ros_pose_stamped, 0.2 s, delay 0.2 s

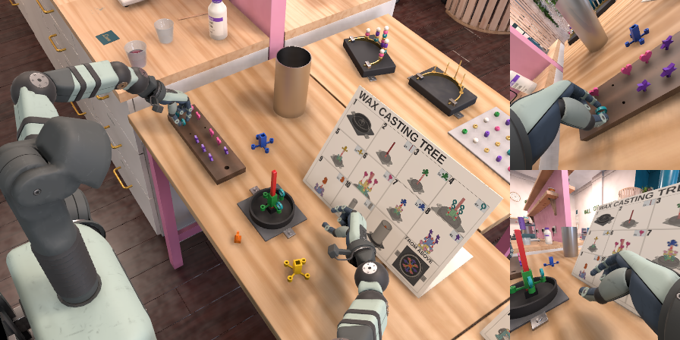R 618 25 76, -16 84 -52, 86 38 34, 17, tips 13 19 105, 13 59 105, 5 37 62, -8 34 56. L 489 540 40, 4 -20 -98, -99 -15 -1, 6, tips 12 -26 105, 13 -53 105, 5 -37 62, -8 -34 55. Base. Camera 65 -477 1093, 36 54 -76, 84 -54 1
right_pose: {position: {x: 0.6179, y: 0.0250, z: 0.0764}, orientation: {x: -0.406, y: -0.771, z: -0.383, w: 0.307}}
right_gripper: {position: 0.0167}
right_thumb: {thumb_x: 0.0128, thumb_y: 0.0188, thumb_z: 0.1047}
right_index: {index_x: 0.0126, index_y: 0.0594, index_z: 0.1053}
right_middle: {middle_x: 0.0054, middle_y: 0.0368, middle_z: 0.0618}
right_ring: {ring_x: -0.0082, ring_y: 0.0338, ring_z: 0.0555}
left_pose: {position: {x: 0.4886, y: 0.5397, z: 0.0395}, orientation: {x: 0.752, y: -0.650, z: 0.082, w: 0.064}}
left_gripper: {position: 0.0062}
left_thumb: {thumb_x: 0.0123, thumb_y: -0.0260, thumb_z: 0.1046}
left_index: {index_x: 0.0128, index_y: -0.0529, index_z: 0.1053}
left_middle: {middle_x: 0.0054, middle_y: -0.0366, middle_z: 0.0623}
left_ring: {ring_x: -0.0082, ring_y: -0.0338, ring_z: 0.0554}
base: {forward: 0.0000, left: 0.0000, turn_left: 0.000}

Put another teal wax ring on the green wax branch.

right_pose: {position: {x: 0.6179, y: 0.0249, z: 0.0764}, orientation: {x: -0.406, y: -0.771, z: -0.383, w: 0.307}}
right_gripper: {position: 0.0166}
right_thumb: {thumb_x: 0.0127, thumb_y: 0.0189, thumb_z: 0.1047}
right_index: {index_x: 0.0125, index_y: 0.0592, index_z: 0.1053}
right_middle: {middle_x: 0.0054, middle_y: 0.0369, middle_z: 0.0620}
right_ring: {ring_x: -0.0082, ring_y: 0.0338, ring_z: 0.0556}
left_pose: {position: {x: 0.4887, y: 0.5398, z: 0.0394}, orientation: {x: 0.753, y: -0.650, z: 0.082, w: 0.064}}
left_gripper: {position: 0.0005}
left_thumb: {thumb_x: 0.0124, thumb_y: -0.0331, thumb_z: 0.1046}
left_index: {index_x: 0.0129, index_y: -0.0467, index_z: 0.1054}
left_middle: {middle_x: 0.0053, middle_y: -0.0367, middle_z: 0.0619}
left_ring: {ring_x: -0.0082, ring_y: -0.0338, ring_z: 0.0556}
base: {forward: 0.0000, left: 0.0001, turn_left: 0.000}
